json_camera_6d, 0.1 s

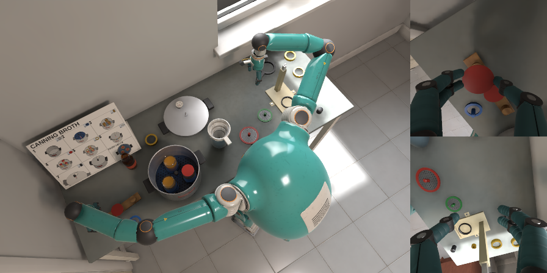R 240 -297 1437, 5 40 91, -22 -89 40, 69, tips 0 -44 145, 12 43 147, -12 43 147. L -483 373 1341, 5 38 92, -2 -92 39, 51, tips 0 35 145, 12 -33 146, -12 -34 146. Base. Camera 1424, -5 -40 -92
{"right": {"position": [0.240, -0.297, 1.437], "rotation": [-0.974, 0.221, -0.041, -0.219, -0.889, 0.402], "gripper": 0.069, "thumb": [0.000, -0.044, 0.145], "index": [0.012, 0.043, 0.147], "middle": [-0.012, 0.043, 0.147]}, "left": {"position": [-0.483, 0.373, 1.341], "rotation": [-0.998, 0.036, 0.043, -0.017, -0.923, 0.385], "gripper": 0.051, "thumb": [0.000, 0.035, 0.145], "index": [0.012, -0.033, 0.146], "middle": [-0.012, -0.034, 0.146]}, "base": [0.000, 0.000, 0.000]}

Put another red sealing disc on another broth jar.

{"right": {"position": [0.240, -0.297, 1.437], "rotation": [-0.974, 0.221, -0.041, -0.219, -0.889, 0.402], "gripper": 0.070, "thumb": [0.000, -0.044, 0.145], "index": [0.012, 0.043, 0.146], "middle": [-0.012, 0.043, 0.147]}, "left": {"position": [-0.461, 0.335, 1.304], "rotation": [-0.998, 0.004, 0.057, 0.019, -0.920, 0.391], "gripper": 0.036, "thumb": [0.000, 0.029, 0.145], "index": [0.012, -0.030, 0.146], "middle": [-0.012, -0.029, 0.145]}, "base": [0.000, 0.000, 0.000]}
